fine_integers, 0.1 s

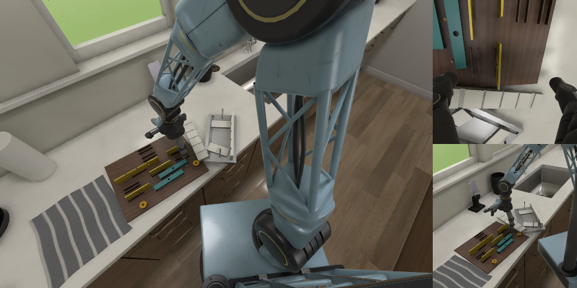R 487 336 1026, 17 12 -98, 85 49 20, 147, tips 0 -87 176, 30 125 157, 0 84 178, -30 125 157. Camera 10 197 1677, 55 -6 -83, -11 -99 0
48698,33616,102604,15179,26370,2859,14746,0,-8698,17615,3034,12457,15710,0,8378,17846,-3034,12460,15689

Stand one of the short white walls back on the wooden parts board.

48617,32487,103833,13665,27657,1886,13069,0,-7703,17615,3034,12473,15695,0,7389,17845,-3034,12439,15717
